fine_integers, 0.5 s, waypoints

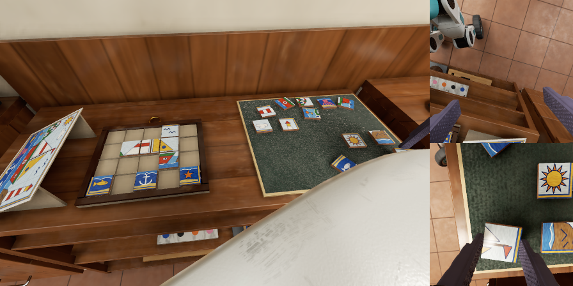R 126 -667 56, 0 0 -100, 79 -61 0, 55. L 279 359 283, 0 0 -100, 0 100 0, 128. Base. Head -30 50. Camera 137 -39 467, 56 -32 -77, -50 -87 0
12640,-66709,5586,28140,13889,7,5499,27926,35914,28330,-25,31409,-10,12800,0,0,0,-5218,8714

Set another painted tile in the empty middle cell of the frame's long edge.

25442,-50661,6099,27658,14883,6,4517,27950,35928,28356,-23,31407,-20,12800,2,-7,0,-5192,8697
